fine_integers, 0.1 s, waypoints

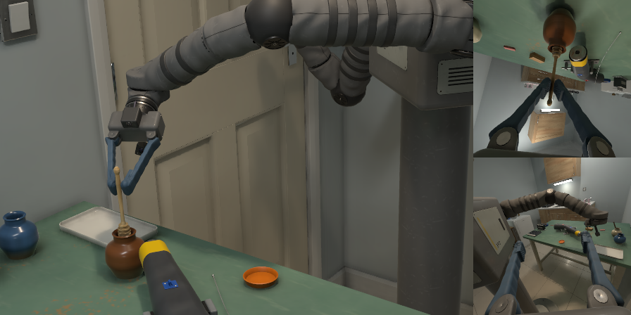R 299 -227 373, 21 98 -7, 98 -21 0, 124. L 697 220 173, 30 80 -53, -94 35 0, 7. Camera 679 1537 700, -14 -93 -35, -98 17 -5
29861,-22657,37318,-14191,-11483,-13231,12400,69711,22020,17333,-12540,18193,7046,725

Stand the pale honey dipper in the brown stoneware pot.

29861,-22663,37316,-14189,-11484,-13230,12400,69712,22019,12333,-12648,18235,6940,25
